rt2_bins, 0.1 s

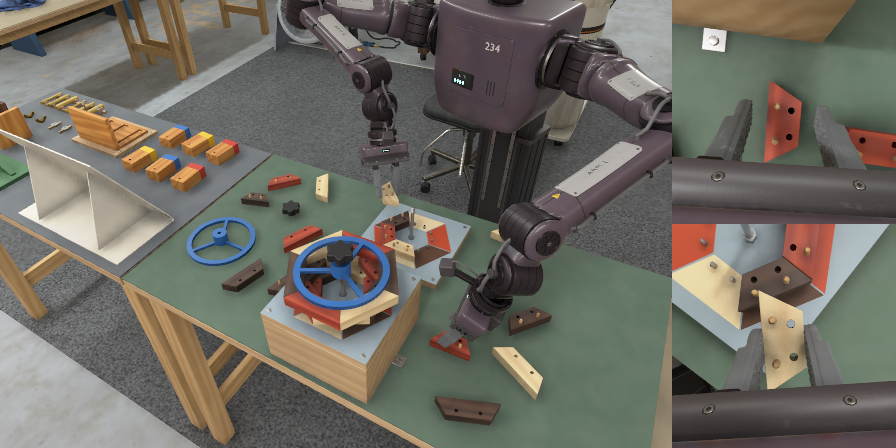R 378 -54 83, 22 34 -92, 84 -54 0, 32. L 587 298 56, 12 -38 -91, -95 -30 0, 52. Base. Camera 1103 593 822, -49 -58 -65, -73 68 -5

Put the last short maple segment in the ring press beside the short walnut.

0 125 142 128 129 127 160 255 128 128 128 128 128 128 136 128 128 128
